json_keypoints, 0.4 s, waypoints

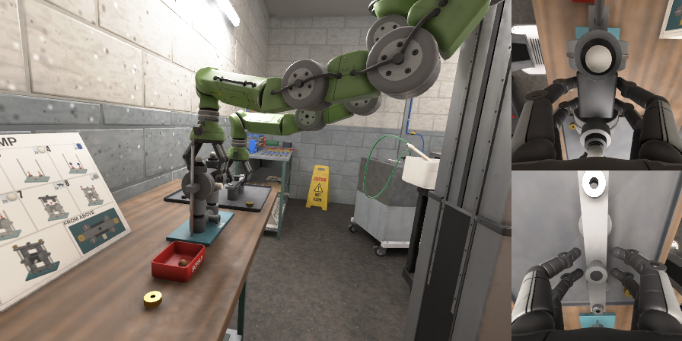R 561 -404 68, 0 0 -100, -100 4 0, 44, tips 19 -30 146, 18 30 146, -18 30 146, -18 -30 147. L 578 -57 165, 0 7 -100, 100 -3 0, 47, tips 19 31 146, 18 -32 145, -18 -32 146, -18 31 146. Base. Camera 334 649 318, 14 -97 -18, -99 -15 6
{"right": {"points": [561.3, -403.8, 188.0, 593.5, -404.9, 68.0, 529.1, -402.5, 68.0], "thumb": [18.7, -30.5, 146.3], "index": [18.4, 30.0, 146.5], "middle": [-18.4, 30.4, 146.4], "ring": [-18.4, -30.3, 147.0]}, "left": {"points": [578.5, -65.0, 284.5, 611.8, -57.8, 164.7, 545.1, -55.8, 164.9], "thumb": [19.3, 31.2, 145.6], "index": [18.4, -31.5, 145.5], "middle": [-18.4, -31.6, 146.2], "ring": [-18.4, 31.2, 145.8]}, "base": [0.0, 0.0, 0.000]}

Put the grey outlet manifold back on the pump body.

{"right": {"points": [560.6, -403.8, 188.4, 592.7, -404.9, 68.4, 528.7, -402.4, 68.4], "thumb": [18.7, -30.2, 146.3], "index": [18.4, 30.4, 146.4], "middle": [-18.4, 30.5, 146.3], "ring": [-18.4, -30.3, 146.9]}, "left": {"points": [577.8, -64.2, 277.4, 604.1, -57.6, 157.7, 552.3, -56.0, 157.6], "thumb": [19.2, -2.7, 131.6], "index": [17.4, 18.5, 118.5], "middle": [-19.4, 18.4, 121.2], "ring": [-19.4, -18.8, 117.8]}, "base": [-0.2, 0.0, 0.000]}
